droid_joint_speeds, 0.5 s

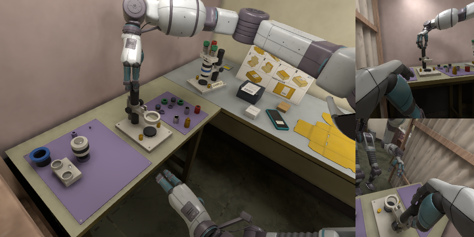R joints 117 44 -88 78 125 -83 -78, 771 -201 215, -1 1 -100, -34 94 1, 33, tips 21 31 153, 34 85 155, 9 85 155. L joints 1 12 -12 141 28 -42 9, 458 18 30, 32 -60 -73, -89 9 -46, 119, tips 21 14 152, 30 -130 154, 6 -130 154. Torso joints 420. Base. Camera 402 366 636, 22 -72 -65, -91 -39 13

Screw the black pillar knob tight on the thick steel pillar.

[0.01, 0.01, -0.03, 0.01, 0.01, 0.03, 0.01, 0.88, 0.002, 0.025, -0.005, -0.001, -0.010, -0.003, 0.000, -0.012, -0.005, 0.00, 0.00, 0.00, 0.00, 0.00, 0.00, 0.00, 0.00, 0.000, 0.000, 0.000, 0.000, 0.000, 0.000, 0.000, 0.000, 0.000, 0.001, 0.000, 0.000, 0.000]
